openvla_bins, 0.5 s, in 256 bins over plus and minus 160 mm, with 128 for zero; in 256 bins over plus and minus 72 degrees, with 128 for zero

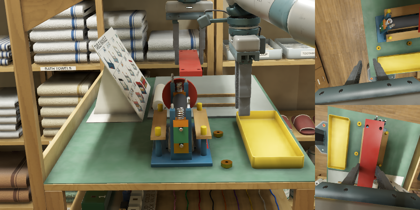R 91 -130 1266, 2 95 31, -100 1 4, 58. L 192 4 989, 5 95 31, 3 -31 95, 42. Base. Camera 504, -4 -95 -31

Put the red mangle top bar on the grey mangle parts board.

174 101 206 128 128 128 95 128 128 128 128 128 128 83 128 128 128
